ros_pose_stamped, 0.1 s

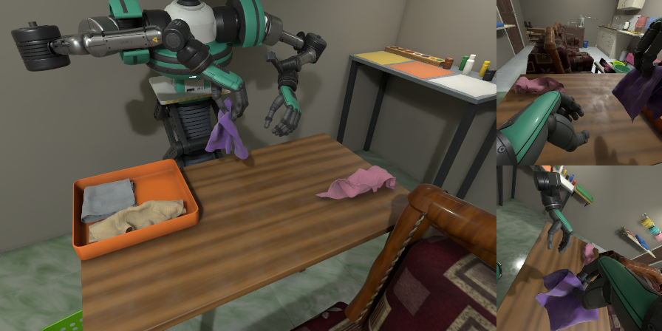R 481 -48 215, 2 2 -100, 33 95 2, 1, tips 16 42 122, 21 58 125, 4 58 124, -12 54 122, -27 56 109. L 439 110 119, 7 -65 -75, -99 -11 0, 28, tips 15 -25 124, 21 -68 125, 4 -68 125, -13 -69 122, -28 -71 109. Base. Camera 1140 -333 541, -73 38 -56, 46 89 1
right_pose: {position: {x: 0.4809, y: -0.0476, z: 0.2151}, orientation: {x: 0.165, y: 0.986, z: 0.011, w: 0.008}}
right_gripper: {position: 0.0011}
right_thumb: {thumb_x: 0.0156, thumb_y: 0.0418, thumb_z: 0.1224}
right_index: {index_x: 0.0208, index_y: 0.0579, index_z: 0.1251}
right_middle: {middle_x: 0.0041, middle_y: 0.0579, middle_z: 0.1245}
right_ring: {ring_x: -0.0124, ring_y: 0.0540, ring_z: 0.1219}
right_little: {little_x: -0.0272, little_y: 0.0563, little_z: 0.1088}
left_pose: {position: {x: 0.4392, y: 0.1103, z: 0.1192}, orientation: {x: 0.696, y: -0.626, z: 0.261, w: 0.236}}
left_gripper: {position: 0.0279}
left_thumb: {thumb_x: 0.0149, thumb_y: -0.0252, thumb_z: 0.1241}
left_index: {index_x: 0.0208, index_y: -0.0678, index_z: 0.1251}
left_middle: {middle_x: 0.0039, middle_y: -0.0683, middle_z: 0.1251}
left_ring: {ring_x: -0.0128, ring_y: -0.0690, ring_z: 0.1216}
left_little: {little_x: -0.0275, little_y: -0.0710, little_z: 0.1094}
base: {forward: 0.0000, left: 0.0000, turn_left: 0.000}

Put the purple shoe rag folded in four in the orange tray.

right_pose: {position: {x: 0.4833, y: -0.0499, z: 0.2291}, orientation: {x: 0.203, y: 0.979, z: 0.010, w: 0.009}}
right_gripper: {position: 0.0000}
right_thumb: {thumb_x: 0.0160, thumb_y: 0.0467, thumb_z: 0.1213}
right_index: {index_x: 0.0203, index_y: 0.0544, index_z: 0.1235}
right_middle: {middle_x: 0.0042, middle_y: 0.0558, middle_z: 0.1236}
right_ring: {ring_x: -0.0124, ring_y: 0.0543, ring_z: 0.1219}
right_little: {little_x: -0.0271, little_y: 0.0562, little_z: 0.1088}
left_pose: {position: {x: 0.4435, y: 0.1084, z: 0.1282}, orientation: {x: 0.688, y: -0.601, z: 0.302, w: 0.272}}
left_gripper: {position: 0.0280}
left_thumb: {thumb_x: 0.0149, thumb_y: -0.0256, thumb_z: 0.1239}
left_index: {index_x: 0.0208, index_y: -0.0679, index_z: 0.1251}
left_middle: {middle_x: 0.0039, middle_y: -0.0687, middle_z: 0.1251}
left_ring: {ring_x: -0.0128, ring_y: -0.0689, ring_z: 0.1217}
left_little: {little_x: -0.0274, little_y: -0.0709, little_z: 0.1094}
